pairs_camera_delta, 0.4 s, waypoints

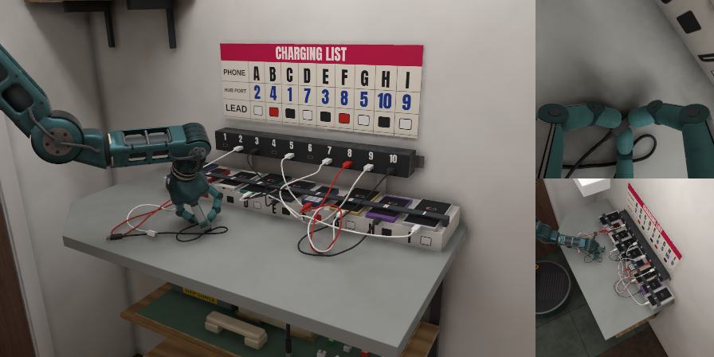R -146 109 1196, 33 78 54, 90 -10 -41, 12, tips 0 -13 135, 12 7 136, -13 8 136. Base. Camera 491, -3 -94 -33

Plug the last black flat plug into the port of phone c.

position x=-1 y=+0 z=+0 rotation rx=+4.2 ry=+1.3 rz=-4.4 grip=-12 thumb thumb_x=+0 thumb_y=+8 thumb_z=-5 index index_x=-11 index_y=-7 index_z=-8 middle middle_x=+13 middle_y=-7 middle_z=-9 | base forward=+0 left=+0 turn_left=+0.0
